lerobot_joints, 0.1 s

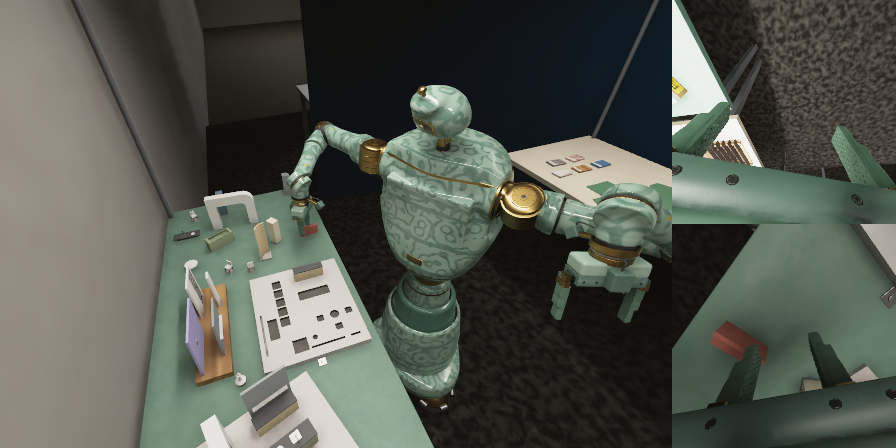R joints 101 109 -113 135 -132 92 -116, 253 -440 90, 0 0 -100, 90 44 0, 52. L joints 66 96 -21 126 163 -150 130, 313 453 367, 20 16 -97, -60 80 1, 110. Torso joints 327. Base. Camera 910 368 908, -57 -55 -62, -67 74 -5
{"right_j1.pos": 100.6, "right_j2.pos": 108.7, "right_j3.pos": -112.7, "right_j4.pos": 134.8, "right_j5.pos": -132.2, "right_j6.pos": 91.8, "right_j7.pos": -115.7, "right_grip.pos": 47, "left_j1.pos": 66.0, "left_j2.pos": 96.4, "left_j3.pos": -20.7, "left_j4.pos": 125.5, "left_j5.pos": 163.1, "left_j6.pos": -149.6, "left_j7.pos": 129.6, "left_grip.pos": 100, "t1.pos": 326.6, "forward.pos": 0.0, "left.pos": 0.0, "turn_left.pos": 0.0}

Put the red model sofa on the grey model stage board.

{"right_j1.pos": 95.1, "right_j2.pos": 113.9, "right_j3.pos": -109.1, "right_j4.pos": 134.5, "right_j5.pos": -130.6, "right_j6.pos": 88.4, "right_j7.pos": -138.7, "right_grip.pos": 47, "left_j1.pos": 65.7, "left_j2.pos": 96.4, "left_j3.pos": -20.1, "left_j4.pos": 125.5, "left_j5.pos": 163.5, "left_j6.pos": -150.0, "left_j7.pos": 129.9, "left_grip.pos": 100, "t1.pos": 325.5, "forward.pos": 0.0, "left.pos": 0.0, "turn_left.pos": 0.0}
